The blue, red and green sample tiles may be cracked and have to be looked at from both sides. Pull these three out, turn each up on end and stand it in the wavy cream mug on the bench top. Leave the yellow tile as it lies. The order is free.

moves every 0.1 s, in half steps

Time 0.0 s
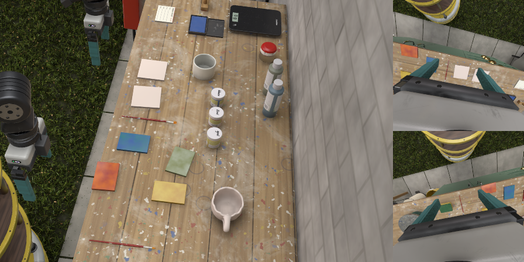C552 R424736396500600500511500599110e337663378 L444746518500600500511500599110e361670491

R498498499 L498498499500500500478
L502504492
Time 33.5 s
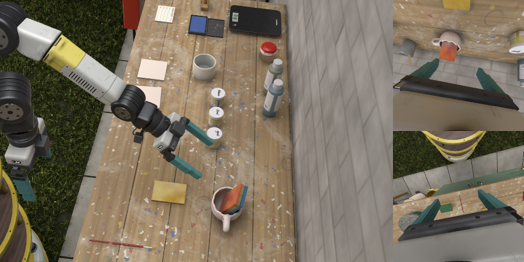C552 R423736396500600500511500599110e337663378 L526769434579556475530500596110e395691472

hold
hold
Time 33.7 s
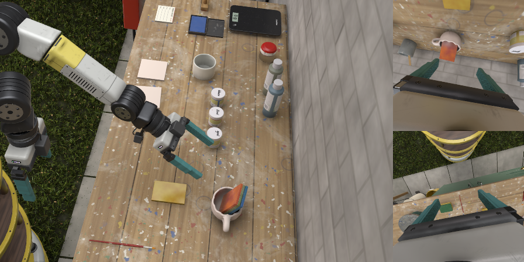C552 R423736396500600500511500599110e337663378 L526769434579556475530500596110e395691472

hold
hold
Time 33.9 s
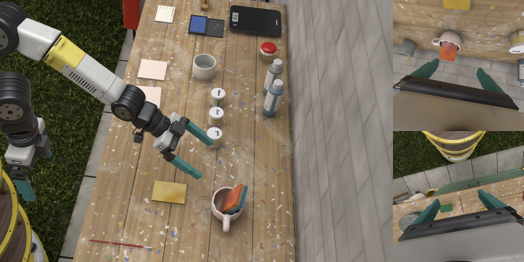C552 R423736396500600500511500599110e337663378 L526769434579556475530500596110e395691472

done
